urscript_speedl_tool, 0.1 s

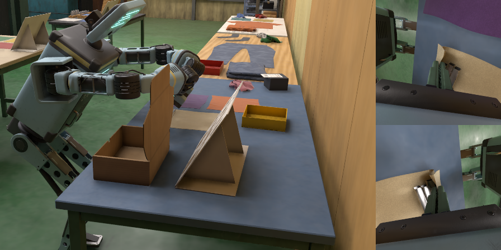R -100 610 1838, -56 82 9, -81 -57 15, 2. L -69 609 2004, -56 82 11, 81 57 -15, 2. Base. Camera 662, 1 34 94, 100 -3 0

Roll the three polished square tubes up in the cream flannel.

speedl(in_tool([-0.001, -0.038, -0.015, -0.39, -0.02, 0.03]), a=5) # right
rq_move(251) # right
speedl(in_tool([-0.001, 0.038, -0.016, 0.38, 0.03, -0.02]), a=5) # left
rq_move(247) # left
set_base([0.000, 0.000, 0.00])
